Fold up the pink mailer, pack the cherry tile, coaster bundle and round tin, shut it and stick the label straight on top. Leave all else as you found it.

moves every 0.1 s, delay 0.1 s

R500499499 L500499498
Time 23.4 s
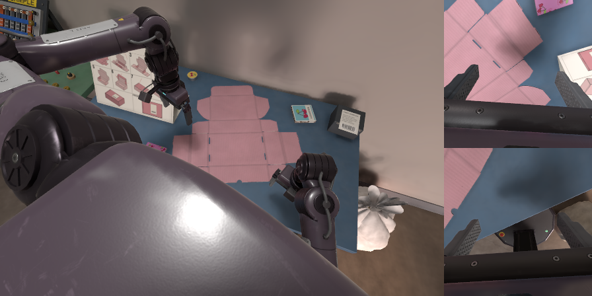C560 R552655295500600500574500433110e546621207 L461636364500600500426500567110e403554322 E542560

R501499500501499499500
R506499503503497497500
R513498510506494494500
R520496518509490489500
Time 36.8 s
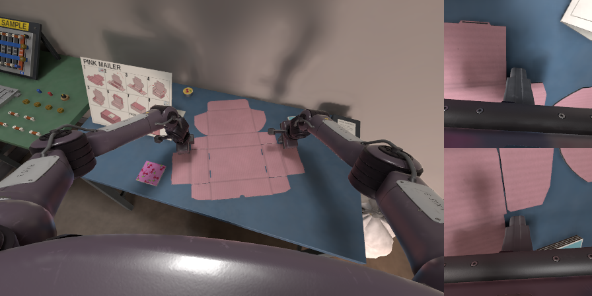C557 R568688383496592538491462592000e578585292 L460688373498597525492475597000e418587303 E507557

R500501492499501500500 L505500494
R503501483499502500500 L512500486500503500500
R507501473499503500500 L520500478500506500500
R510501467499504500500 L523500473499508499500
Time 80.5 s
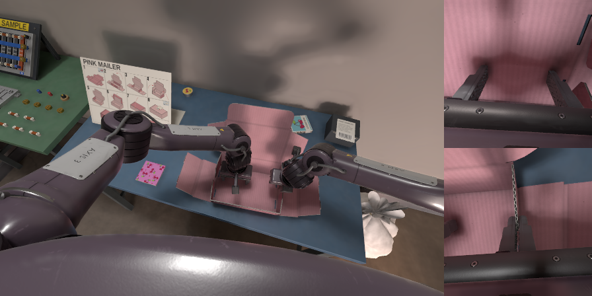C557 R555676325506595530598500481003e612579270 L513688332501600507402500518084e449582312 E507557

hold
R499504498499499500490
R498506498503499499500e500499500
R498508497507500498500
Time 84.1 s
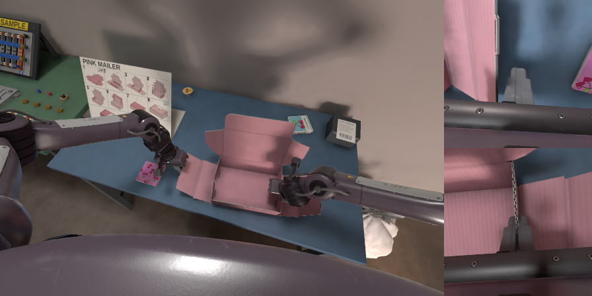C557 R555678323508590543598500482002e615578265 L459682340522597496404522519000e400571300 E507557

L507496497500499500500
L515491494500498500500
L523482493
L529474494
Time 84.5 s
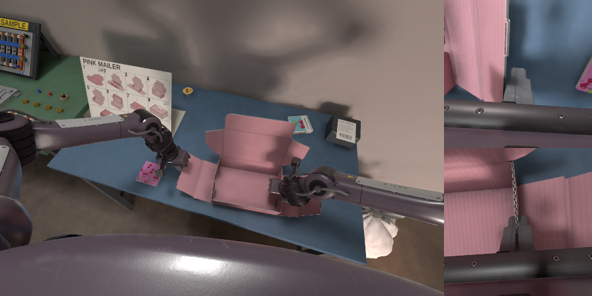C557 R556678323508590543598500482002e615578265 L463679338522597496404522518000e400570301 E507557

L530474494e509491510
L528478494
L528482495501500500500
L527485495502500500500
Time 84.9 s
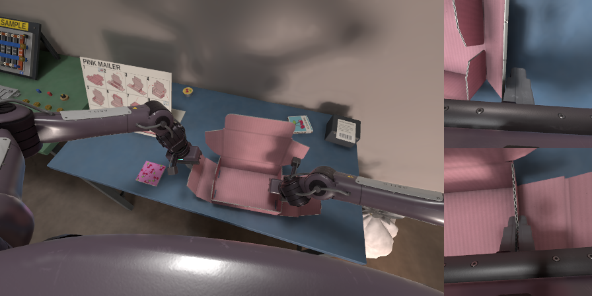C557 R555678323508590543598500482002e615578265 L478668336522598497404522518000e404568305 E507557

R500504498500500500500 L527486496504500499500
R500505497501500499500 L528487497506500498500
R500506497502500499500 L529490498508500498500
R500506497502499499500 L530494499510500498540
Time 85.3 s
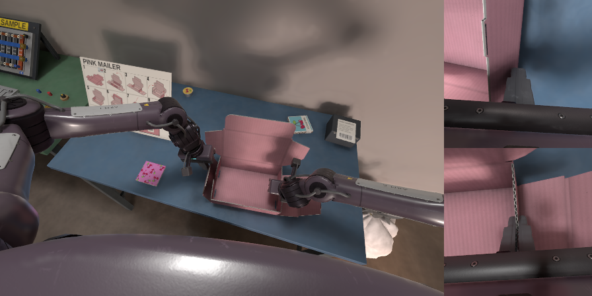C557 R555679322509589545598500481002e615579264 L488663335523597504404522519000e408568307 E507557

L529498498508500498540
L524501497506500499540e516504507
L516505498505500499540
L509508498504500499540
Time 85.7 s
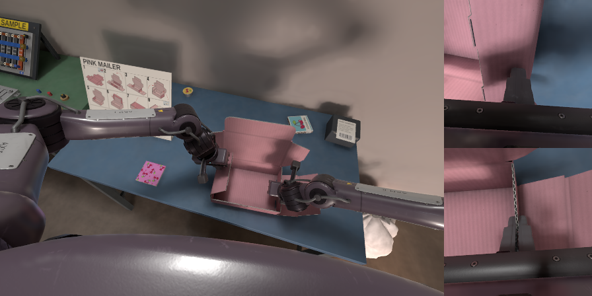C557 R555679322509587548598500481002e615578264 L500663334525596516405521522012e414570309 E507557

L503511499505500500540
L499513499505499503540
R500504497 L496514499505498506535
L495514500504497509500
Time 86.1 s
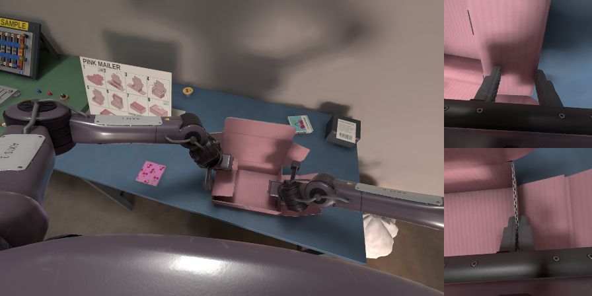C557 R555679322509587548598500481002e615579264 L501667334522595522404517522062e417573309 E507557

L495514500504497512500
L494513500504497512500
L496508499503498507500
L497504499501499503500
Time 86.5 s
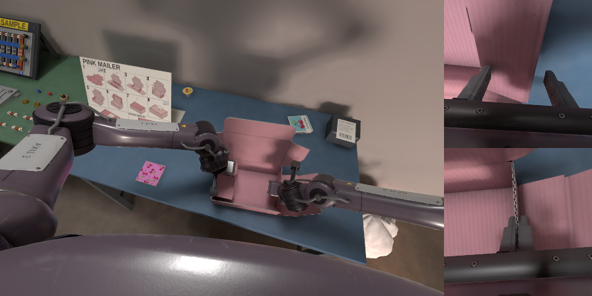C557 R555679322509587548598500482002e615578264 L499672334507596529402501519076e425576311 E507557

hold
hold
L499503499501500500478
L501506499502499500500
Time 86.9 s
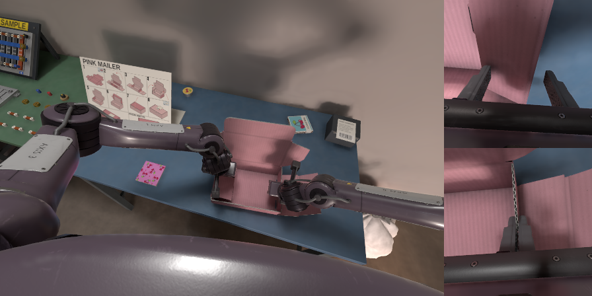C557 R555679322509587548598500482002e615578264 L499673334506595529402500518076e426577311 E507557

L502508498503499500500
L502508498503500500500
L500512499503500500500e504502500
L498516501504500499500
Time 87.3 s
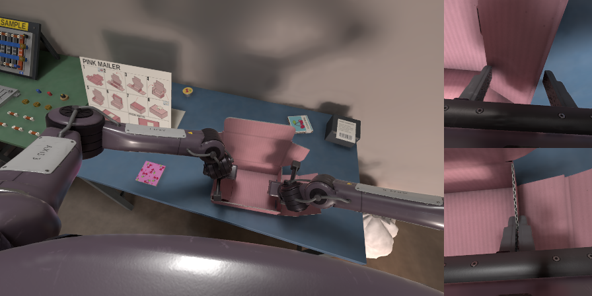C557 R555679322509587548598500482002e615578264 L501676334506594534402500517059e427578311 E507557

L499519504506500499500
L499521505506500499500
L499518504
L499513501501500500487
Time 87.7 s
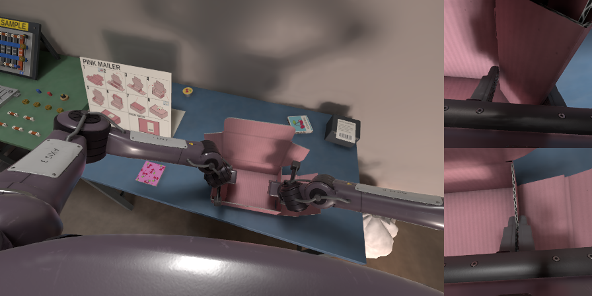C557 R555679322509587548598500482002e615579264 L500684335507591541402500517054e428581310 E507557

L499510500
L498513500
L496513500
L499512500
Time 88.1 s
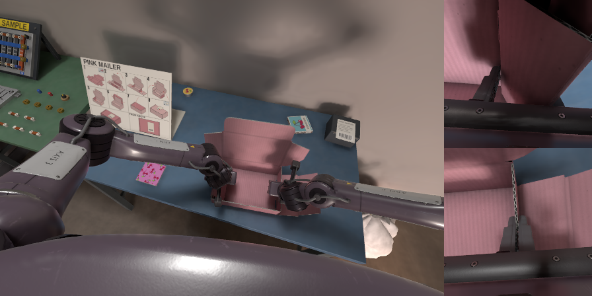C557 R556679323509587548598500482002e615579266 L500686337505592539401499517044e429582310 E507557

L498512500
R499504498 L498510500
L497500499502500503500e505499502
L496490498502500507490e510498503
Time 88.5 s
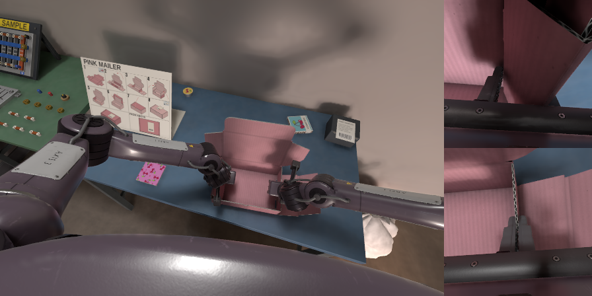C557 R555679323509587548598500482002e615579265 L499686336504592539401497517042e430582310 E507557

L495484497502501510490e513499503
L492484497502500512490
L492490500503500508500
L494494504503500502490
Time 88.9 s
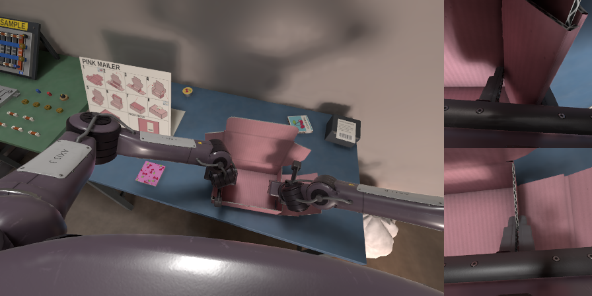C557 R554679322506587548598504481002e615578264 L496681334492591541403484518033e433582310 E507557

L494497505502500496490
L497498503500500492490
L498499502500499491490
L500499501500499491484
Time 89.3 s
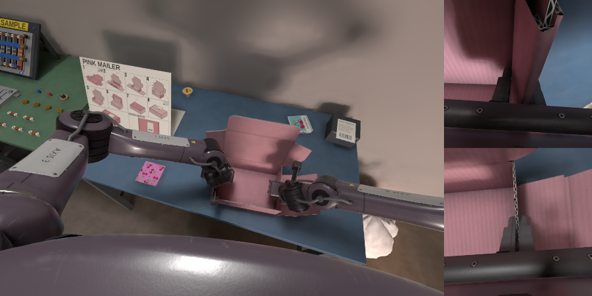C557 R555679322507587548598503482002e616578264 L495681336501591541402493518014e426580310 E507557

L500498500500500494500
hold
hold
hold
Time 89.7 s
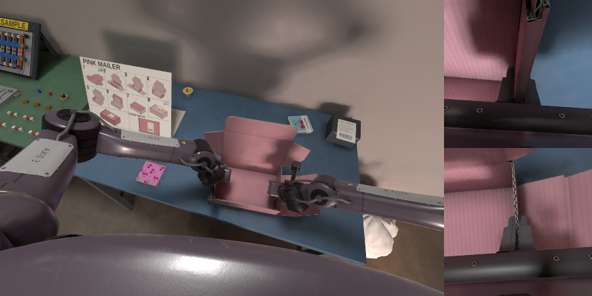C557 R555679322507587548598502482002e615578264 L495681336505591541402497518008e424579309 E507557

L501499499500500497509
L501500499
L500503499
L500505499
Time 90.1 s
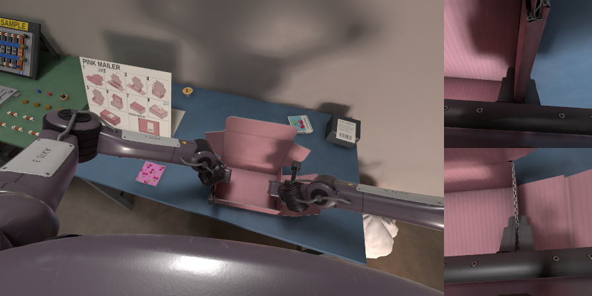C557 R555679322508587548598501481002e615578264 L495682337506591541402498518008e424579309 E507557

L500506499
L499506499
L499508499501499500509e505502501
L499511499
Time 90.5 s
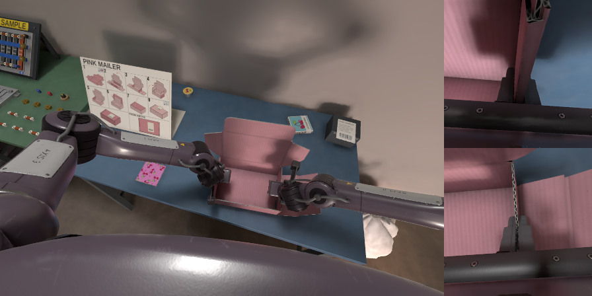C557 R555679323509587548598500482002e615579265 L496684337508590542402500518010e424579310 E507557

L499512498
L499512498
L499512498
L499513498
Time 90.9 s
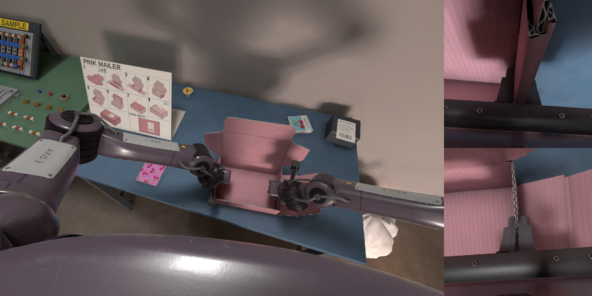C557 R555679323509587548598500482002e615579265 L496685338507590542402500518010e425580310 E507557

L499515498
L499516498
hold
hold
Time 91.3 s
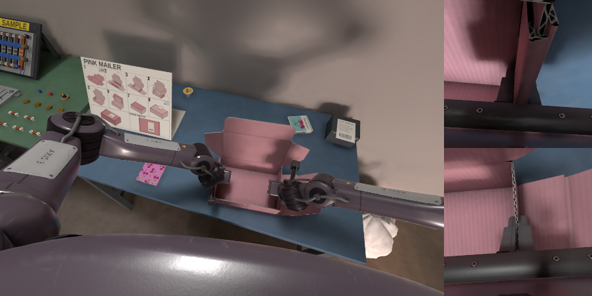C557 R556679323509587548598500482002e615579266 L496686338507591541401500517010e425581310 E507557

hold
L499516499501500500509
L499518499
hold
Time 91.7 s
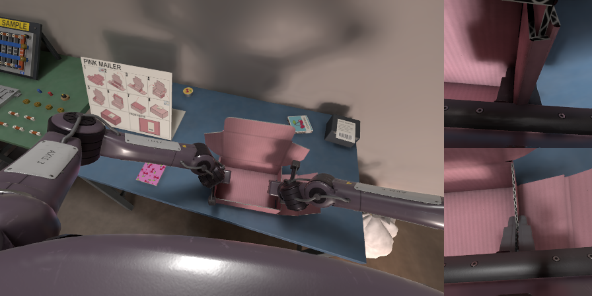C557 R556679324509587548598500482002e615579266 L496686338507591540401500517010e425581310 E507557

hold
hold
hold
hold
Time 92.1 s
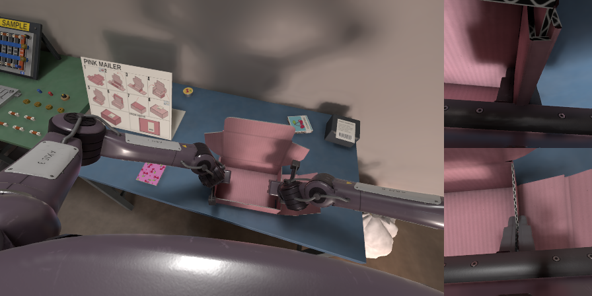C557 R555679324509587548598500482002e615579266 L496687338507591540401500517010e425581310 E507557

L499517499
L499518499
hold
L500518500502501500500
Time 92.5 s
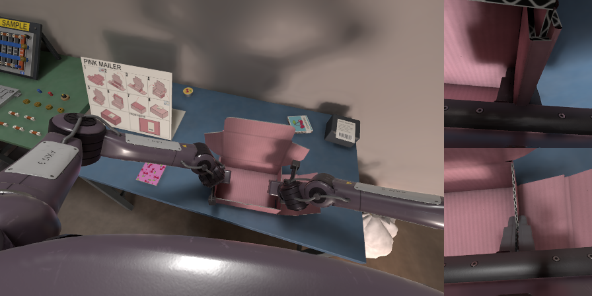C557 R556679324509587548598500482002e615579266 L496687338507591540401500517010e425581310 E507557

hold
hold
hold
hold
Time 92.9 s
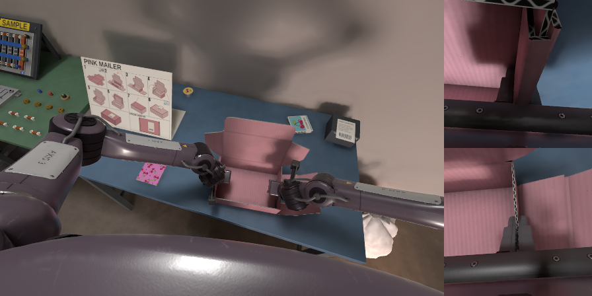C557 R556679324509587548598500482002e615579266 L496687338507592540401500517010e426581310 E507557

hold
hold
hold
hold
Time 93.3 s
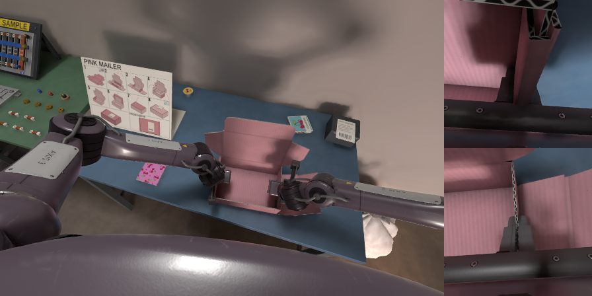C557 R556679324509587548598500482002e615579266 L496687338507592540401500517010e426581310 E507557

hold
hold
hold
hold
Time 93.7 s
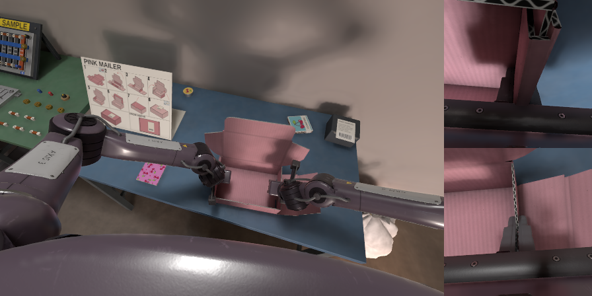C557 R556679324509587548598500482002e615579266 L496687338507592540401500517010e426581310 E507557

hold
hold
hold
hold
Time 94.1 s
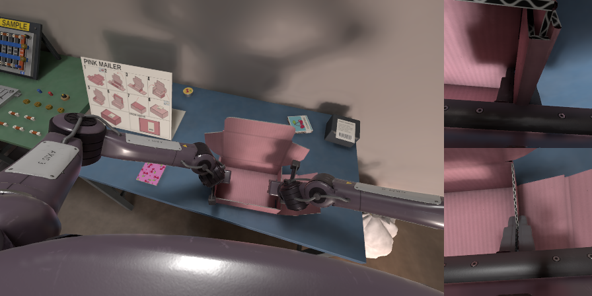C557 R556679324509587548598500482002e615579266 L496687338507592540402500517010e426581310 E507557

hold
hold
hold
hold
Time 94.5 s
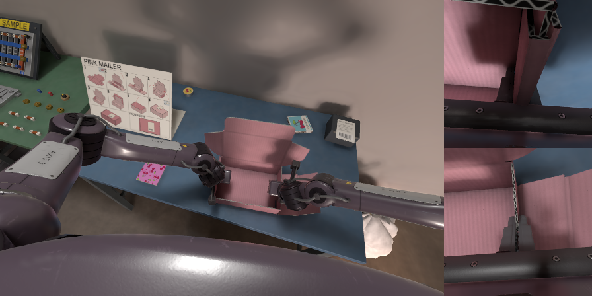C557 R556679324509587548598500482002e615579266 L496687338507592539402500517010e426581310 E507557

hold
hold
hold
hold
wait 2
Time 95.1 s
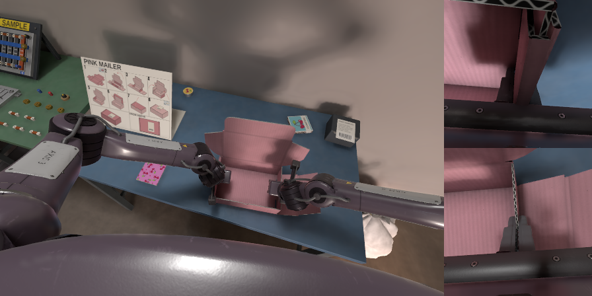C557 R556679324509587548598500482002e615579266 L496687338507592539402500517010e426581310 E507557

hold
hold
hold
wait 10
L499516499502500500490
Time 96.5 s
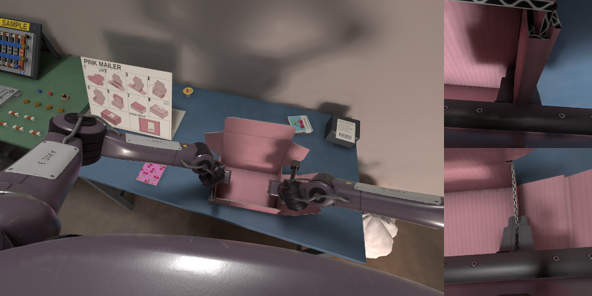C557 R556679324509587548598500482002e615579266 L496687338507592539402500517010e426581310 E507557

L499516499502501500500
hold
hold
hold
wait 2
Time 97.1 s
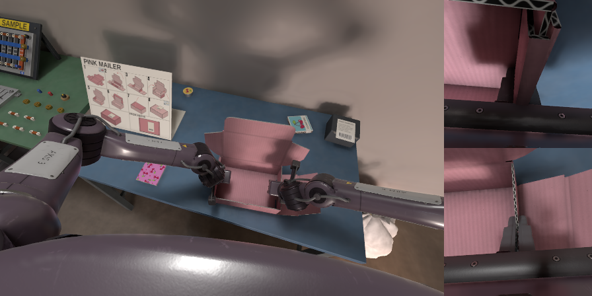C557 R556679324509587548598500482002e615579266 L496687338507592539402500517009e425581310 E507557

L499510499502501500511
L499504499
L500502499e501497501
L500499499
L500497499
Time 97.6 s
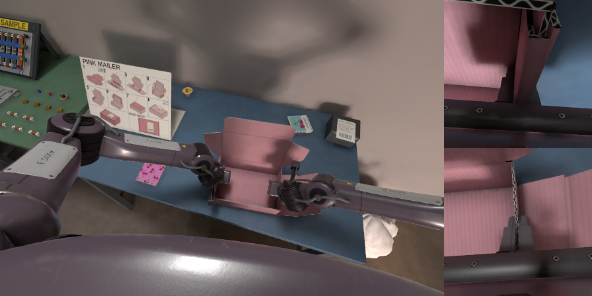C557 R555679322509587548598500482002e615579265 L496686337507592540402500518017e425580309 E507557

L499498498
hold
L499499499501500500500
hold
